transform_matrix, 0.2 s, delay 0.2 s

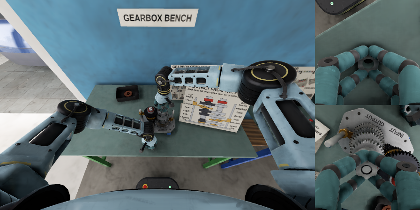R 500 -30 232, 0 0 -100, -46 89 0, 0, tips 20 -4 130, 19 6 130, -19 8 131, -19 -11 129. L 357 50 15, 0 0 -100, 48 88 0, 0, tips 19 8 129, 19 -6 130, -19 -7 130, -19 8 131. Base. Head 0 52. Camera 129 0 728, 62 0 -78, 0 -100 0
right matrix: -0.889 -0.458 -0.004 0.500 -0.458 0.889 -0.001 -0.030 0.004 0.001 -1.000 0.232; gripper: 0.000; thumb: 0.020 -0.004 0.130; index: 0.019 0.006 0.130; middle: -0.019 0.008 0.131; ring: -0.019 -0.011 0.129
left matrix: -0.878 0.479 0.000 0.357 0.479 0.878 -0.004 0.050 -0.002 -0.003 -1.000 0.015; gripper: 0.000; thumb: 0.019 0.008 0.129; index: 0.019 -0.006 0.130; middle: -0.019 -0.007 0.130; ring: -0.019 0.008 0.131
base: 0.000 0.000 0.000
head: 0.001 0.899

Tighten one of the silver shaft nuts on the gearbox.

right matrix: -0.986 -0.169 -0.001 0.502 -0.169 0.986 0.000 -0.030 0.001 0.000 -1.000 0.233; gripper: 0.013; thumb: 0.019 -0.020 0.131; index: 0.019 0.020 0.130; middle: -0.019 0.020 0.131; ring: -0.019 -0.020 0.130
left matrix: -0.878 0.479 0.000 0.358 0.479 0.878 -0.004 0.050 -0.002 -0.003 -1.000 0.014; thumb: 0.017 -0.001 0.125; index: 0.023 0.009 0.122; middle: -0.015 0.013 0.118; ring: -0.015 -0.013 0.119
